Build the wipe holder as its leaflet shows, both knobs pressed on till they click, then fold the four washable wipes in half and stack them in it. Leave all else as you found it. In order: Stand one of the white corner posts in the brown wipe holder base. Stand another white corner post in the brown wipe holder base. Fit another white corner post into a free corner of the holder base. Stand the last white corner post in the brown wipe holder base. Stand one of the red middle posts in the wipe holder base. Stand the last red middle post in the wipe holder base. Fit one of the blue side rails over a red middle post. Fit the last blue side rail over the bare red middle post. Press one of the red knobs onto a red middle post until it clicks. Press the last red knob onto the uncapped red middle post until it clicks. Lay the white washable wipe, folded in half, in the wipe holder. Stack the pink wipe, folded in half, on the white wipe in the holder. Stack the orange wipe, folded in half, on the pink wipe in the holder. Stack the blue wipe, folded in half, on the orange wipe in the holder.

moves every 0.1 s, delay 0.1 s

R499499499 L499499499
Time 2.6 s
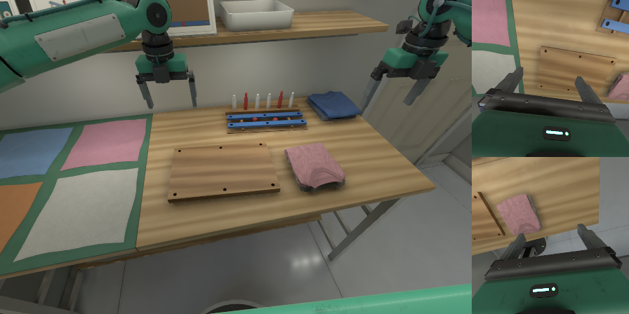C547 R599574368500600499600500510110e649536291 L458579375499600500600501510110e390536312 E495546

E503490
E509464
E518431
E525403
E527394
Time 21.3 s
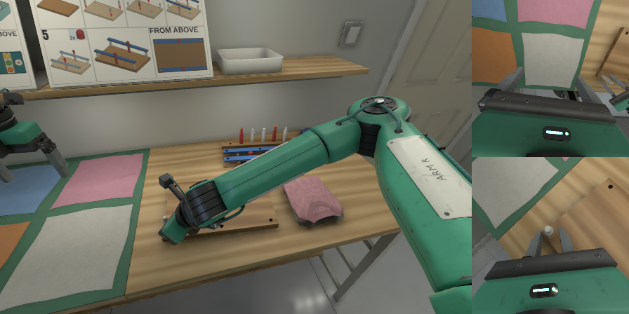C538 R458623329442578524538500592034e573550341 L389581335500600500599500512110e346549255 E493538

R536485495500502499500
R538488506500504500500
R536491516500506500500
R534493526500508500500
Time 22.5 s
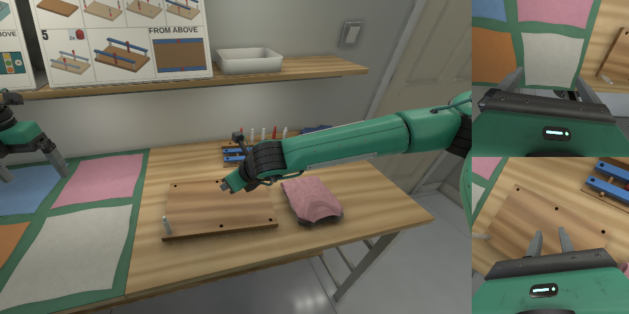C538 R497614364456579544571500571034e609543330 L389581335500600500599500512110e346549255 E493538

R534498543501513500500
R534498539501512500500e510500494
R534499537500511500500e510499494
R534499537500510500500e508501495
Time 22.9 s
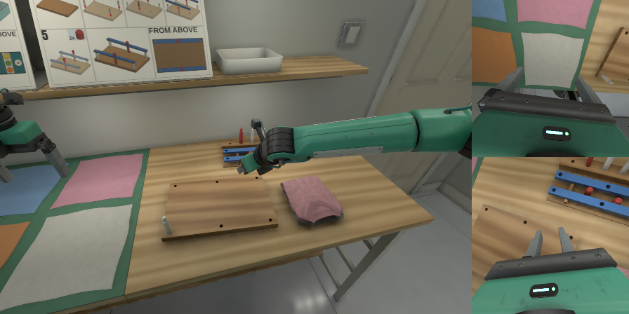C538 R511613381465579551582500557034e615544327 L389581335500600500599500512110e346549255 E493538

R534500537500510500500e508505496
R534501537500511500500e504503498
R534501537501511500500
R533502536501510500500
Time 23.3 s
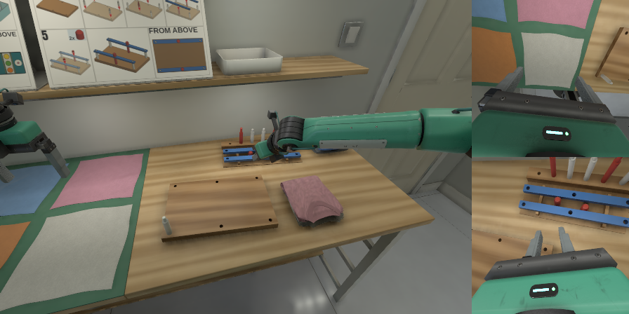C538 R525614397473579555590500544034e619544324 L389581335500600500599500512110e346549255 E493538

R534502536500510500500
R534503536500510500500
R534503537501510500500
R533504536501509500500
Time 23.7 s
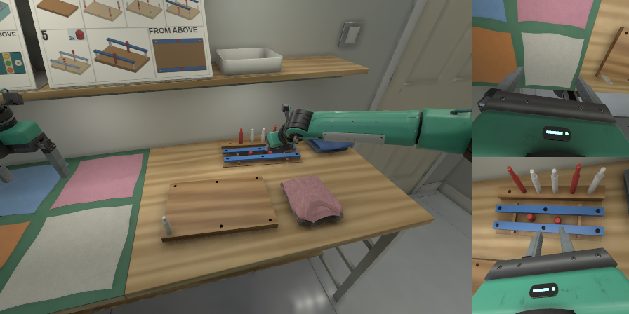C538 R539615413481579559595500531034e619546324 L389581335500600500599500512110e346549255 E493538

R533504536500509500500
R534505536500509500500
R533505534501509500500e489506508
R527504527501507500500
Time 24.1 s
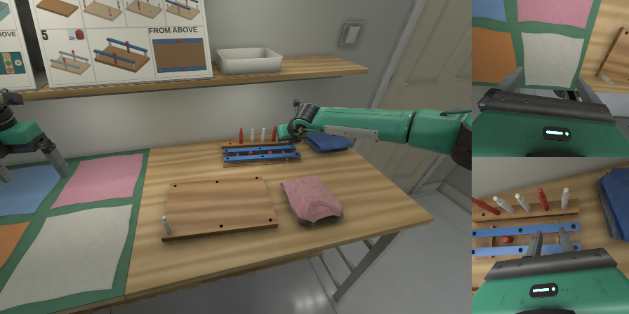C538 R552618428488579560598500519034e618549326 L389581335500600500599500512110e346549255 E493538

R518502519500505500500
R509501509500503500500
hold
R501499499
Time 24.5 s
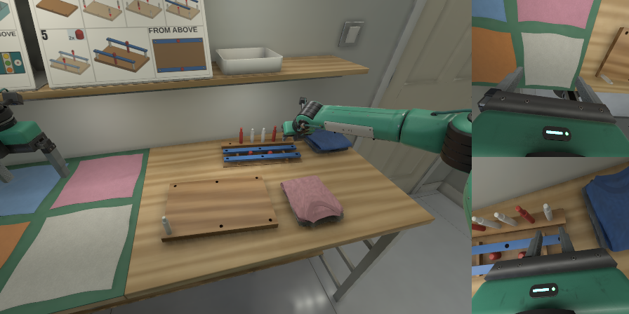C538 R559619436492579561599500512034e615551328 L389581335500600500599500512110e346549255 E493538

hold
R500499500
R499501504
R499503509
R499506514
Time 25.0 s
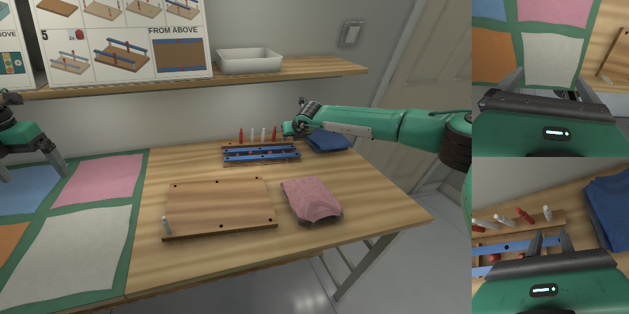C538 R558620437492579561599500512034e614551328 L389581335500600500599500512110e346549255 E493538

R498507518
R498508520
R498508520
R499506516
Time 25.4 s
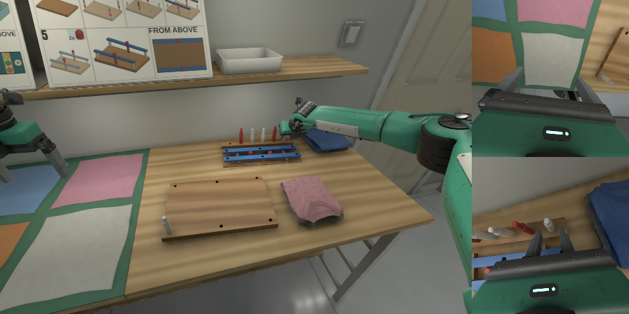C538 R558623445492579561599500512034e608555332 L389581335500600500599500512110e346549255 E493538

R499504511
hold
R500499501
hold
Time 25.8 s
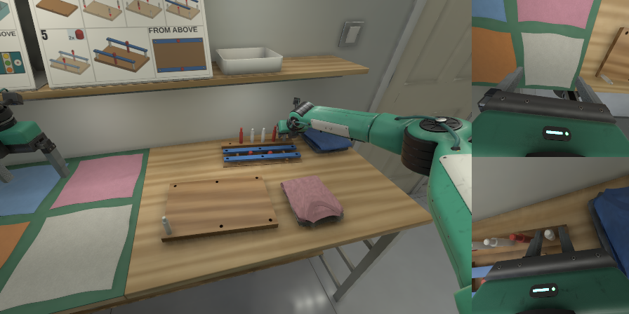C538 R557625449492579561599500512034e602558334 L389581335500600500599500512110e346549255 E493538

R500499499500500501466
hold
hold
hold
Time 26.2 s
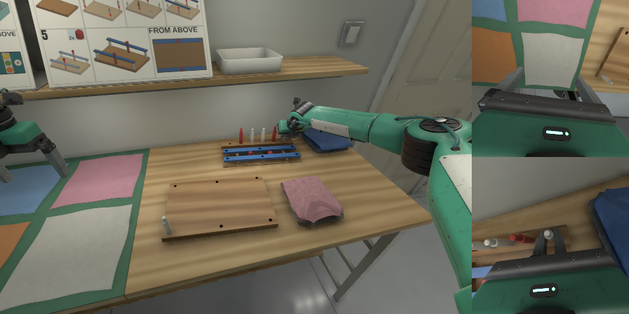C538 R557625449492579561599501512014e602558335 L389581335500600500599500512110e346549255 E493538

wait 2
R501495499500500499500
R501491499
R501483498
R501478497
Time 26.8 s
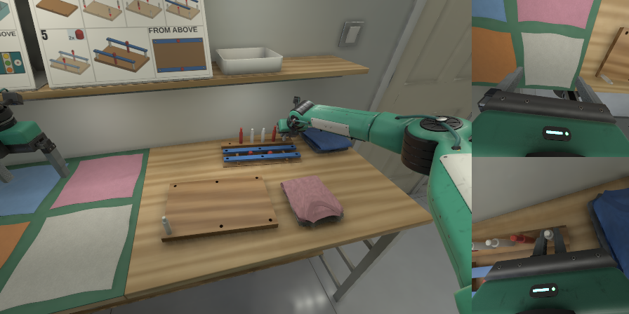C538 R557623449493579561599500512014e602557334 L389581335500600500599500512110e346549255 E493538

R502477489
R502480479500499500500
R504483468
R502483460500498500500e528482483
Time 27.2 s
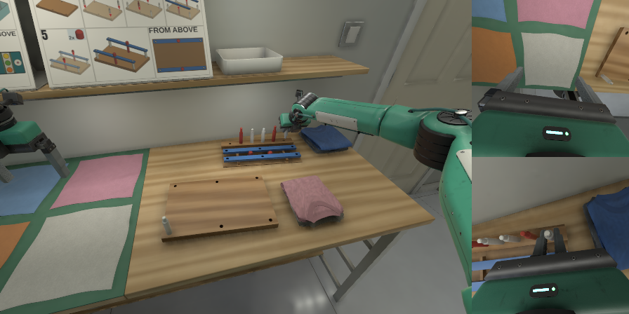C538 R558615445493579561599499513014e607552332 L389581335500600500599500512110e346549255 E493538

R497486455500496500500
R491489453500493500500
R486492453499490500500
R481492452499488500500
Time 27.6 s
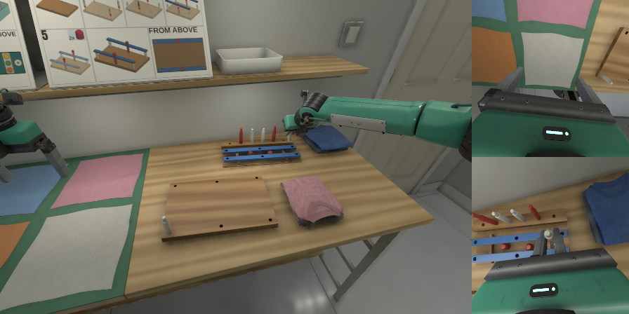C538 R556609428489578561598499518014e620546324 L389581335500600500599500512110e346549255 E493538

R477493450499486500500
R476495450500484500500e516496486
R476496450500483500500
R477498449499484500500
